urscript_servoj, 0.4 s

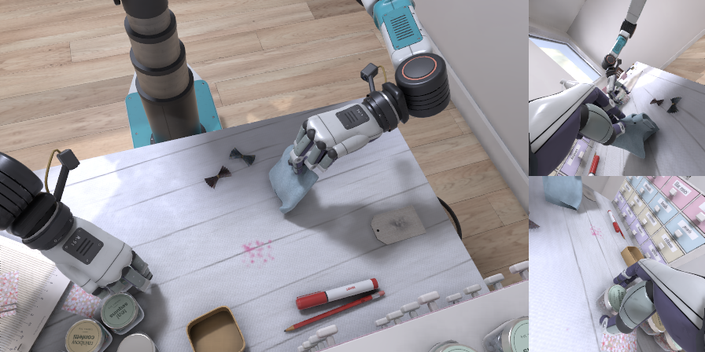R joints 79 46 -90 90 77 -40 2, 600 -134 778, 0 0 -100, 71 71 0, 63, tips 15 8 122, 24 87 123, 6 87 123, -9 31 79, -18 32 70. L joints 38 45 -27 88 114 -71 -76, 532 175 845, 13 -49 -86, -6 86 -50, 0, tips 16 -40 121, 23 -54 121, 5 -52 122, -8 -29 64, -17 -31 57. Torso joints 327. Camera 823 -4 1405, -45 18 -88, 30 95 5
servoj([1.3727, 0.7982, -1.5731, 1.5792, 1.3355, -0.7054, 0.0274]) # right
rq_move(81) # right
set_thumb([0.015, 0.008, 0.122]) # right
set_index([0.024, 0.087, 0.123]) # right
set_middle([0.006, 0.087, 0.123]) # right
set_ring([-0.009, 0.031, 0.079]) # right
set_little([-0.018, 0.032, 0.070]) # right
servoj([0.6551, 0.7919, -0.4647, 1.5316, 1.9813, -1.2365, -1.3179]) # left
rq_move(255) # left
set_thumb([0.016, -0.040, 0.121]) # left
set_index([0.023, -0.054, 0.121]) # left
set_middle([0.005, -0.052, 0.122]) # left
set_ring([-0.008, -0.029, 0.064]) # left
set_little([-0.017, -0.031, 0.057]) # left
set_torso([0.327])

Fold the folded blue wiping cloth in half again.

set_thumb([0.015, 0.009, 0.122]) # right
set_ring([-0.009, 0.031, 0.078]) # right
set_little([-0.018, 0.033, 0.070]) # right
servoj([0.6180, 0.8119, -0.4221, 1.4185, 2.0258, -1.3122, -1.4489]) # left
set_thumb([0.017, -0.056, 0.114]) # left
set_index([0.022, -0.045, 0.118]) # left
set_middle([0.006, -0.046, 0.119]) # left
set_ring([-0.008, -0.029, 0.063]) # left
set_little([-0.016, -0.031, 0.059]) # left
